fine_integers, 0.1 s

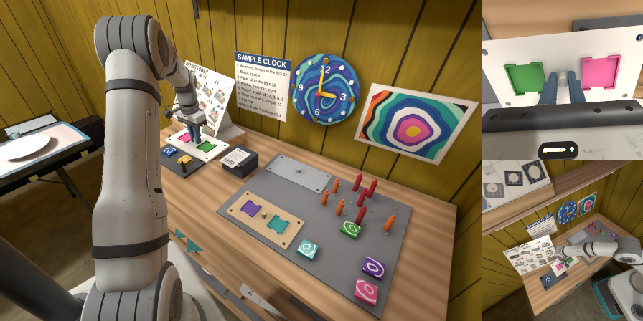R 414 501 175, 0 -1 -100, -23 97 -1, 16. Camera 114 -206 660, 46 63 -63, 79 -61 -4
41418,50119,17533,-3716,31185,-129,1635

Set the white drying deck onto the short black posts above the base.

40193,55159,15998,-3725,31173,-48,0
